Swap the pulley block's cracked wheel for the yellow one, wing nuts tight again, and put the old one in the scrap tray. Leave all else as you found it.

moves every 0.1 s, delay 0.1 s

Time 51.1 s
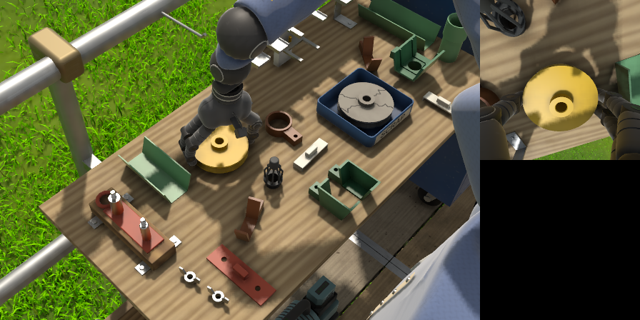C553 R488762462491599509408495462118t500430677i515569678m485571678e583631499

R500484499t500535498i500473500m500471500
R500471498500498500500
R500459497500496500500e513479491
R498450495501494499500e513472486
R495447489501493499500e508472483
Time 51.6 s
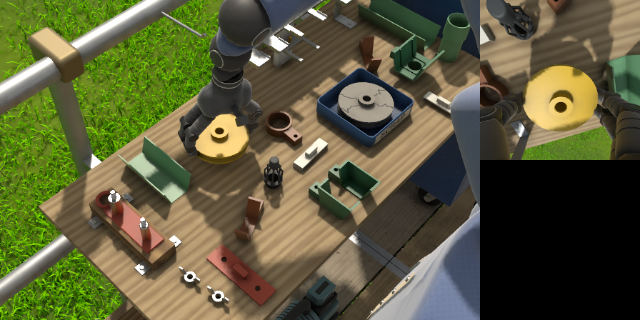C553 R488749461491599508409495458116t500430677i515568678m485570678e588621495

R487454476501492499500e494475481
R480465465501491498500e479479478
R474480456499491497500e465488478
R471492452496493495500e458495479
R471497451495493494500e455500479
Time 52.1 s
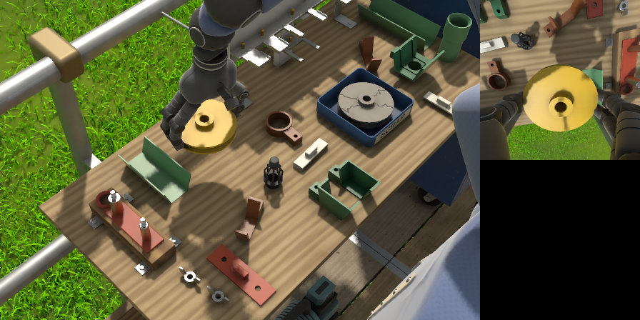C553 R480731448492599508416498446116t500430677i515568678m485570678e581612485

R471498451495493494500e455503478
R472498450496493497500e458503477
R472499450498493499500e461501476
R472498450500493500500e462501473
R473499452500494501500e464502472
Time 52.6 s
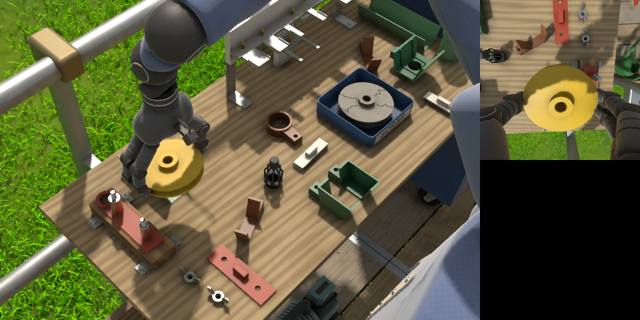C553 R462731418500600500425500434116t500430677i515568678m485570678e552611467

R477504460500494501500e470504478
R483508471500495501500e476507485
R492509484499497501500e486508494
R498506494
R501502500
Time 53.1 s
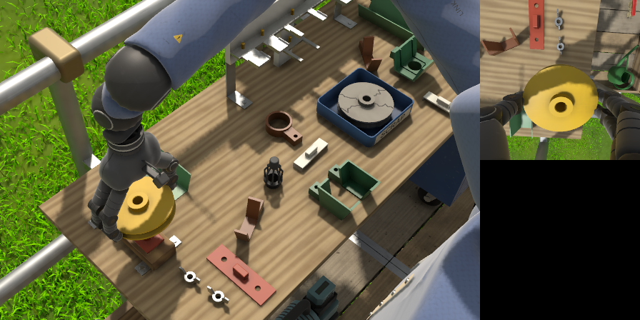C553 R453734403500600500431500428116t500430677i515568678m485570678e541613460

R501500500500500500500
hold
hold
R501504499503500505500
R502510498505500509500
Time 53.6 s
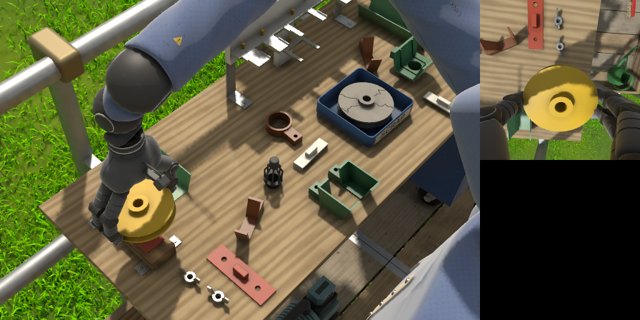C553 R453735403499600501431500428116t500430677i515568678m485570678e541613460

R502513498503500507500
R500515498501500503500
R500516499
R500515498e493508501
R500515499e493508501
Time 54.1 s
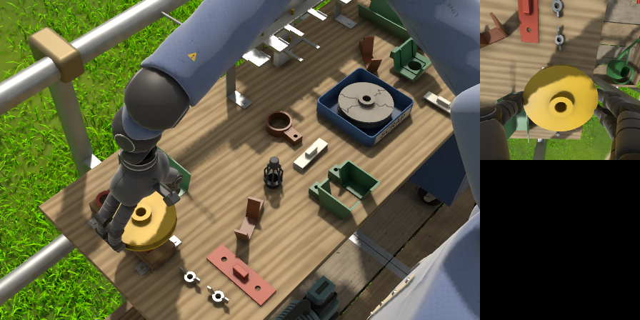C553 R453744403491599505431497428116t500430677i515568678m485570678e540617462

R500516499e492511502
R500516499e492512503
R500515499t500526500i500480501m500479501e493511503
R500509499t500509501i500493501m500493501
Rt500499500i500501500m500501500
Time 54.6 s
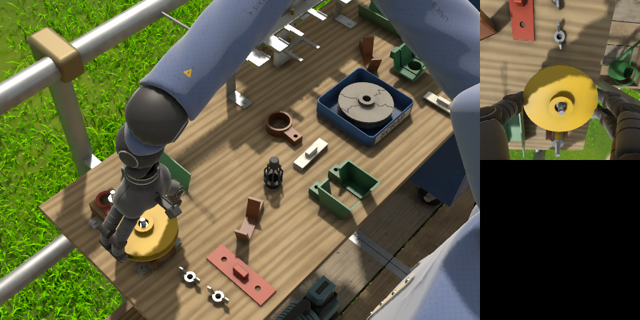C553 R453753403491599505431497428117t500430677i515568678m485570678e536622463

Rt500498500i500502500m500502500
Rt500497500i500503500m500503500
Rt500497500i500504500m500504500
Rt500492500i500508500m500507500
Rt500494500i500506500m500505500
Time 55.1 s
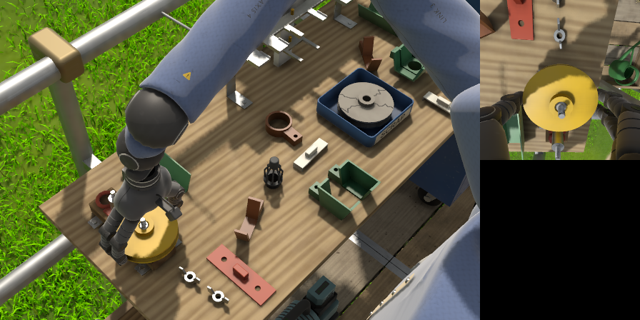C553 R453753403491599505431497428126t500426677i515573678m485575678e536622463

Ri500503500m500502500
R500499499
Rt500501500
hold
hold
R499492499498500495500
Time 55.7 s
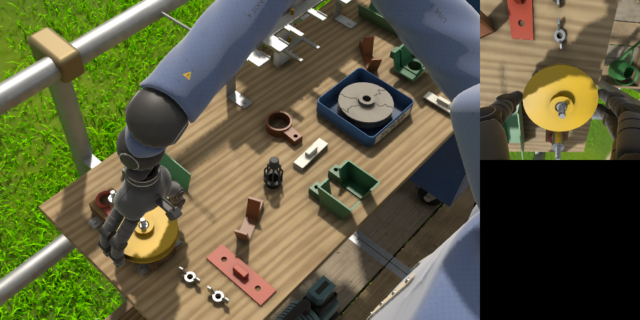C553 R453753403491599505431497428134t500421677i515577678m485578678e536622463

R499484499496500491500
R499480499496500493500
R500481499t500503500i500498500m500497500
R501482499t500506501i500496501m500495501
R501483498t500502500i500498500m500497500e505490495
